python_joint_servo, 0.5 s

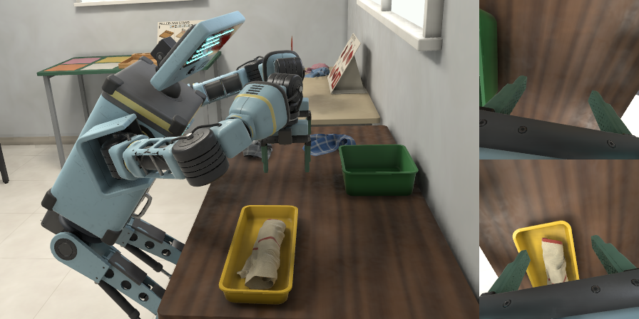R joints 141 45 -83 103 105 -105 -29, 501 -222 157, 0 0 -100, 100 0 0, 94. L joints 141 12 -83 86 105 -101 -15, 506 10 156, 0 0 -100, -100 1 0, 95. Torso joints 272. Base. Camera 543 -1439 645, -12 93 -35, 99 11 -6
right.servo_j([2.459, 0.786, -1.449, 1.801, 1.841, -1.825, -0.510])
right.gripper.move(0.094)
left.servo_j([2.457, 0.214, -1.455, 1.498, 1.826, -1.762, -0.257])
left.gripper.move(0.095)
torso.move(0.272)
base.move(0.000, 0.000, 0.000)

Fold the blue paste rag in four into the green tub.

right.servo_j([2.460, 0.787, -1.448, 1.803, 1.841, -1.825, -0.509])
left.servo_j([2.458, 0.213, -1.455, 1.499, 1.826, -1.762, -0.255])
base.move(0.018, 0.087, 0.001)
